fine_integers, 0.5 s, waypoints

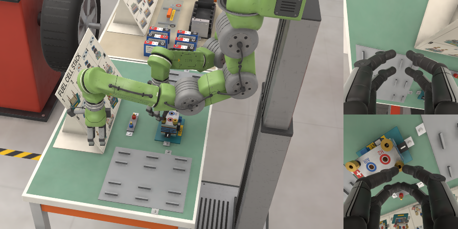R 311 93 100, -1 1 -100, 45 89 0, 5, tips 15 -10 145, 18 10 144, -18 5 144, -18 -5 144. L 491 287 129, 0 0 -100, 21 -98 0, 17, tips 18 17 147, 18 -16 147, -18 -16 147, -18 16 147. Base. Camera 117 1385 1296, 8 -73 -67, -99 -16 5
31051,9277,10010,-7316,-30433,-55,455,1530,-1028,14458,1842,1026,14424,-1842,519,14405,-1842,-515,14392,49085,28706,12907,-31226,-3275,67,1690,1813,1652,14706,1842,-1638,14716,-1842,-1629,14682,-1842,1649,14665,0,0,0

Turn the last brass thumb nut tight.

30617,8879,8916,-9405,-29884,18,0,1867,501,13782,1842,-1157,13402,-1842,-1378,13310,-1842,1381,13296,49131,28789,12853,-31243,-3277,74,1701,1817,1661,14705,1842,-1648,14712,-1842,-1600,14676,-1842,1659,14660,-13,3,2
